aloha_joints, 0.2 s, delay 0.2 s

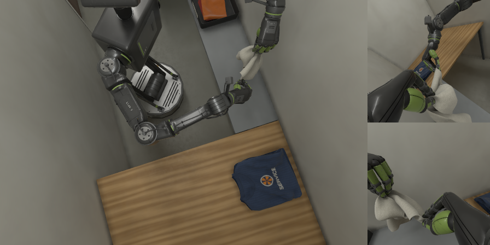R joints 94 39 -85 88 101 -39 52, 579 -24 363, -14 75 -65, 98 19 0, 0, tips 15 38 125, 22 51 126, 8 47 125, -13 47 122, -28 49 109. L joints 106 31 -79 64 117 -79 -32, 570 109 434, 2 -6 -100, -33 94 -6, 0, tips 15 -38 125, 22 -50 126, 7 -50 127, -12 -48 122, -27 -49 109. Torso joints 444. Base. Camera 450 -398 1218, -5 12 -99, 92 40 0
[1.857, 0.534, -1.378, 1.118, 2.034, -1.379, -0.562, 0.00, 0.015, -0.038, 0.125, 0.022, -0.050, 0.126, 0.007, -0.050, 0.127, -0.012, -0.048, 0.122, -0.027, -0.049, 0.109, 1.635, 0.687, -1.479, 1.543, 1.771, -0.688, 0.913, 0.00, 0.015, 0.038, 0.125, 0.022, 0.051, 0.126, 0.008, 0.047, 0.125, -0.013, 0.047, 0.122, -0.028, 0.049, 0.109, 0.444, 0.000, 0.000, 0.000]

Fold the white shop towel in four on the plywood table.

[1.848, 0.492, -1.368, 1.043, 2.054, -1.441, -0.670, 0.00, 0.020, -0.075, 0.106, 0.019, -0.029, 0.116, 0.005, -0.037, 0.120, -0.012, -0.047, 0.122, -0.027, -0.049, 0.109, 1.786, 0.656, -1.544, 1.557, 1.661, -0.843, 1.004, 0.00, 0.020, 0.076, 0.106, 0.019, 0.029, 0.115, 0.005, 0.038, 0.120, -0.013, 0.047, 0.122, -0.028, 0.049, 0.109, 0.443, 0.000, 0.000, 0.000]
